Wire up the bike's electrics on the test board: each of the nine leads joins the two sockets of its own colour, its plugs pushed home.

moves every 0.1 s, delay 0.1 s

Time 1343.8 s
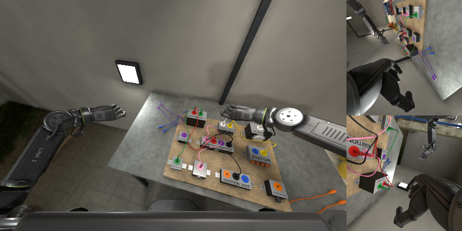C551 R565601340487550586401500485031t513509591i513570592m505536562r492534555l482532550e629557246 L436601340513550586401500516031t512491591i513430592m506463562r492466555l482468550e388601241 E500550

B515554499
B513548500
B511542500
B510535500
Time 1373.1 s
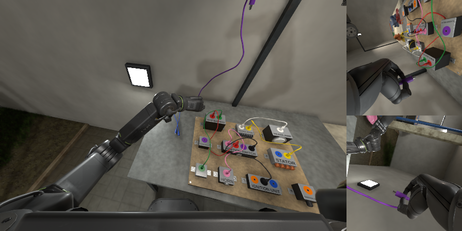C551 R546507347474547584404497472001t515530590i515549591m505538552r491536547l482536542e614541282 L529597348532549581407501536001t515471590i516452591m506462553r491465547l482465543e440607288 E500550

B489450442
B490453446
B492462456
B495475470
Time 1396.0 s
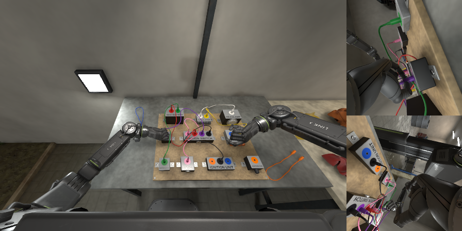C551 R561615317422550538456500410031t513509591i513569592m505536562r492534555l482533550e625563257 L492642337566543562428512568002t517472591i516452591m506462553r491463546l481464542e413616262 E500550

Ll501501501
Lt499496498m500500501r500501501
Li501504498r500501501
Lt499498499i500502499
Lt500499500i500501500m500500499r500499499l500499500
Lt500501500i500499500m500500499r500499499
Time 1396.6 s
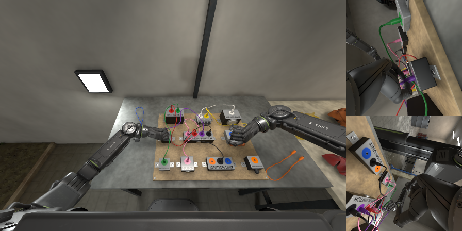C551 R561615317422550538456500410031t513509591i513569592m505536562r492534555l482533550e625563257 L492641337566542562428512568003t517472591i515452592m506462553r492464548l482465543e413616262 E500550

Lt500502500i500498500
Lt500502500
Lt500503500i500497500
Lt499508500i499490499m500501504r500502502l500502502
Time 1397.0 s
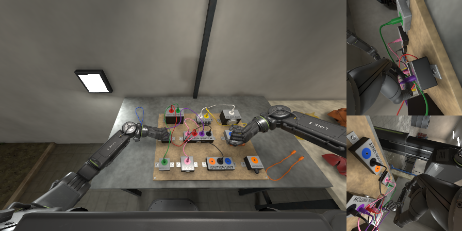C551 R561615317422550538456500410031t513509591i513569592m505536562r492534555l482533550e625563257 L491641337566542562428512568006t517475591i515449592m506462553r492463547l482464543e412616262 E500550

Lt497511499i498486499m500502506r500501502l500501503
Li498489500m500501507r500502505l501502504
Lm500500505r500500504l500500503
Lt499502500m500500504r500501502l500500502
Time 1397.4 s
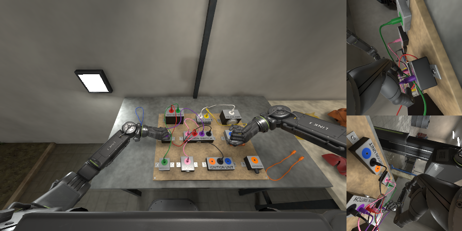C551 R561615317422550538456500410031t513509591i513569592m505536562r492534555l482533550e625563257 L492641337566543562428512568022t514485590i513436591m506464560r492466552l482466547e412616262 E500550

Lr500500502l500500501
L498496497t499500500l500500501
L495490494r500500502l500500501
L491480491r500500502l500500501
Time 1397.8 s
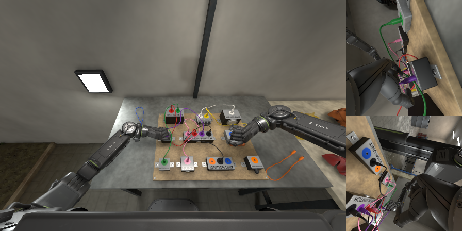C551 R561615317422550538456500410031t513509591i513569592m505536562r492534555l482533550e625563257 L491640337566543562428512568023t514485591i513436592m506464562r492466554l481466548e412615262 E500550

L489470490
L489459490l501501501
L490450491l501501501
L492443492e481484504
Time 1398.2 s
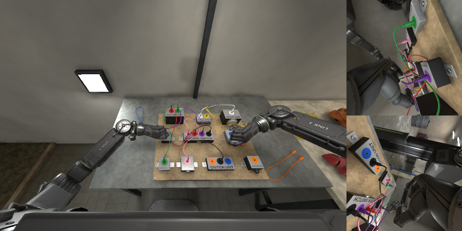C551 R561615317422550538456500410031t513509591i513569592m505536562r492534555l482533550e625563257 L488628334566543562428512568023t513485591i513436592m506464562r492466555l482467550e405612261 E500550

L493440493e483484507
L495439494
L496439495
L497442496
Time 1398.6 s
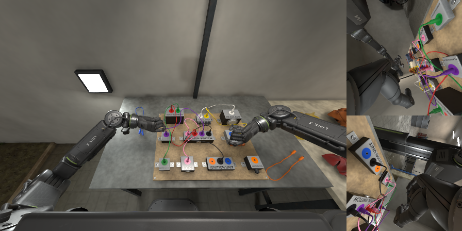C551 R561614317422550538456500410031t513509591i513569592m505536562r492534555l482533550e625563257 L486609332565543562428512568023t513485591i513436592m506464562r492466555l482467550e399605264 E500550

L498448497
L498457498
L499466498
L499477499
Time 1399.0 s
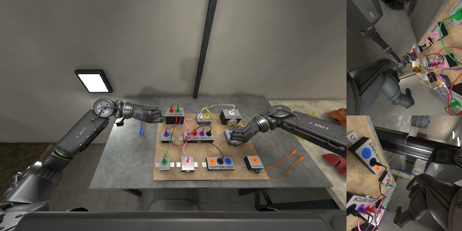C551 R561614317422550538456500410031t513509591i513569592m505536562r492534555l482533550e625563257 L485593332566543562428512568023t513485591i513436592m506464562r492466555l482467550e396600268 E500550

L499487499
hold
hold
hold
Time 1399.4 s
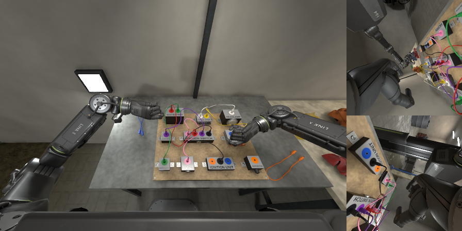C551 R561614317422550538456500410031t513509591i513569592m505536562r492534555l482533550e625563257 L485590332566543562428512568023t513485591i513436592m506464562r492466555l482467550e396599269 E500550

hold
L500500499
L502502499496501500500
L505506500490502502500e503494511
L508510501482504504500e504487520
L510514502474504507500e504479528
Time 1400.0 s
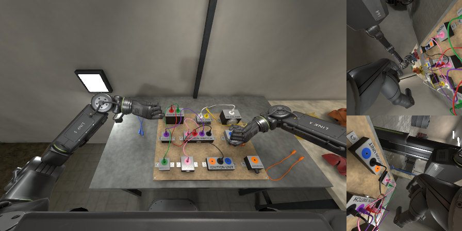C551 R561614317422550538456500410031t513509591i513569592m505536562r492534555l482533550e625563257 L487592332566549556429517568023t513485591i513436592m506464562r492466555l482467550e397598272 E500550

L509518503466503511500e505472534
L504521506460501516500e505463538
L495522510456497520500e505454539
L483519515454492524500e504447537
